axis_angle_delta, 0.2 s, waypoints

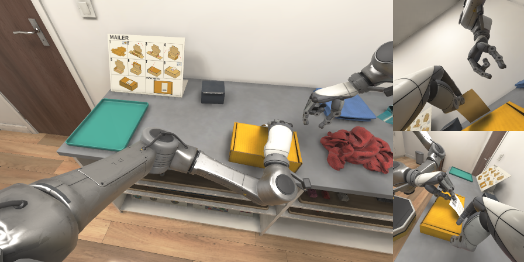R 636 -325 166, -21 2 -98, 25 97 -4, 16, tips 15 28 134, 16 74 135, 7 47 80, -11 43 71. L 608 -200 152, 88 -8 -47, -47 4 -88, 0, tips 18 -46 133, 18 -55 134, 7 -49 68, -11 -46 60. Base. Head 9 46. Camera 136 9 589, 69 10 -72, 15 -99 0

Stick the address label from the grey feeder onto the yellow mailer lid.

right position: 0.0 0.0 0.0; gripper: 1.6; thumb: 0.0 0.0 0.0; index: 0.0 0.0 0.0; middle: 0.0 0.0 0.0; ring: 0.0 0.1 0.0
left position: -1.4 0.1 -1.1; rotation: 0.30 0.93 0.22 0.1; thumb: 0.0 -2.8 -1.4; index: 0.7 3.2 -2.0; middle: 0.0 0.1 0.0; ring: 0.0 0.1 0.0
base: 0.0 0.0 0.0
